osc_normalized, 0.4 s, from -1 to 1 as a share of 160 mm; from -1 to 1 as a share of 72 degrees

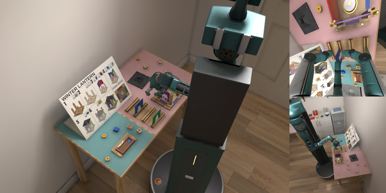R 149 332 154, 6 28 -96, -88 -44 -19, 30, tips 0 -23 153, 21 12 152, -20 12 152. Base. Camera -913 43 1469, 60 19 -78, 31 -95 1

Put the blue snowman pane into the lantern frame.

[-0.300, 0.305, -0.076, -0.198, 0.064, -0.174, 0.59, 0.000, 0.000, 0.000, 0.000, 0.000, 0.000, 0.000, 0.000, 0.000, 0.000, 0.000, 0.000]
